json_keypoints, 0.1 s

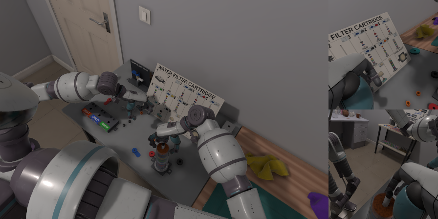R 374 -305 206, -30 2 -95, 0 100 2, 39, tips 22 17 144, 23 98 145, 9 55 79. L 532 -137 173, -24 -23 -94, -71 71 0, 38, tips 23 -18 143, 23 -98 144, 9 -55 93. Base. Camera -24 -402 1063, 57 15 -81, 31 -95 4
{"right": {"points": [410.4, -307.6, 320.7, 374.0, -334.5, 205.7, 374.0, -275.3, 207.1], "thumb": [22.0, 17.1, 144.4], "index": [22.6, 98.2, 144.8], "middle": [8.8, 55.1, 79.2]}, "left": {"points": [559.9, -108.7, 286.2, 511.1, -116.3, 173.1, 552.0, -157.3, 173.0], "thumb": [22.6, -17.9, 142.7], "index": [22.6, -97.6, 143.9], "middle": [8.9, -54.7, 92.7]}, "base": [0.0, 0.0, 0.000]}

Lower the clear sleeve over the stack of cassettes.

{"right": {"points": [412.6, -307.5, 325.7, 376.3, -334.0, 210.7, 376.2, -275.6, 212.1], "thumb": [22.3, 17.6, 146.2], "index": [22.6, 98.5, 147.4], "middle": [8.8, 55.1, 79.1]}, "left": {"points": [559.8, -108.5, 286.2, 511.0, -116.1, 173.1, 551.9, -157.2, 173.0], "thumb": [22.5, -17.8, 142.7], "index": [21.9, -97.6, 144.0], "middle": [8.9, -54.7, 92.9]}, "base": [0.0, 0.1, 0.000]}
